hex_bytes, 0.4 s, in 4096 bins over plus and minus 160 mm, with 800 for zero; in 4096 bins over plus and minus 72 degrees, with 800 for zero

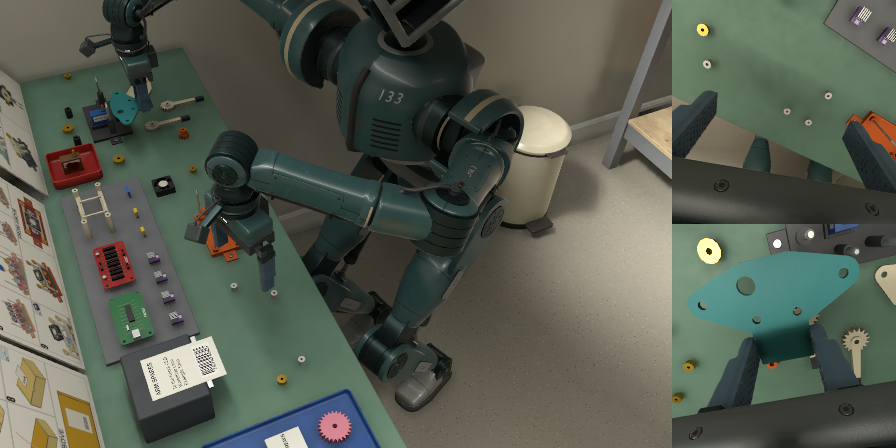R -397 919 1249, 0 100 -1, -41 1 91, 45. L -130 848 737, 0 100 0, -66 0 75, 110. Base. Camera 1839, 1 72 69, 100 -2 0

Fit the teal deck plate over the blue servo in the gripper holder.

928B876BC800800800AEE800800800800800800000800800800
